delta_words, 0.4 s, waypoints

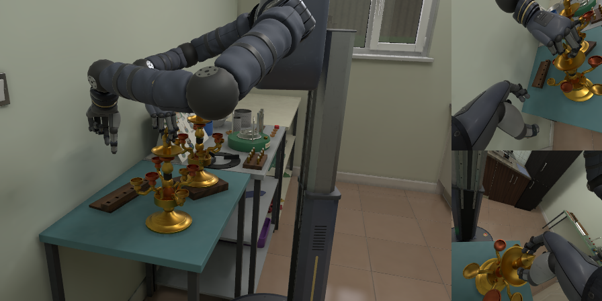R -175 353 1129, 4 100 1, 61 -2 -79, 31, tips 15 24 125, 24 70 126, 6 70 125, -10 42 58, -22 41 53. L -295 324 956, 0 100 0, 39 0 -92, 58, tips 15 -10 125, 23 -83 126, 6 -83 125, -10 -40 66, -22 -39 59. Base. Camera 656, 1 33 94, 100 -3 0

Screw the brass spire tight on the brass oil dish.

R near 2 ccw 48 close 1t500500500i500500500m500499500r500500503l501500503 L near 1 tipaway 0 open 1i500500500m500500500r500500500l500500500 B500500500
